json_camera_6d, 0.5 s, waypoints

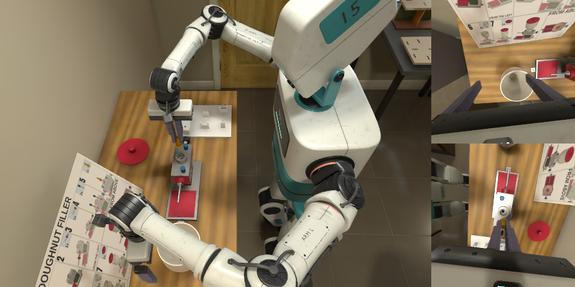R -129 -18 1037, 5 59 80, -100 -1 7, 11. L -165 293 823, 4 60 80, -3 -80 60, 128. Base. Camera 1864, -4 -60 -80
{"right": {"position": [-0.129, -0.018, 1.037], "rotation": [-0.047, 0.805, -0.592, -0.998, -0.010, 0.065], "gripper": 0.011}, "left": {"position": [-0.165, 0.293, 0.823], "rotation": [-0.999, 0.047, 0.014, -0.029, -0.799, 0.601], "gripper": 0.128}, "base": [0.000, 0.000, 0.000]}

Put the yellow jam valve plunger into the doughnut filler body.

{"right": {"position": [-0.127, 0.006, 1.032], "rotation": [-0.046, 0.800, -0.598, -0.998, -0.011, 0.063], "gripper": 0.000}, "left": {"position": [-0.165, 0.293, 0.823], "rotation": [-0.999, 0.048, 0.014, -0.029, -0.799, 0.600], "gripper": 0.128}, "base": [0.000, 0.000, 0.000]}
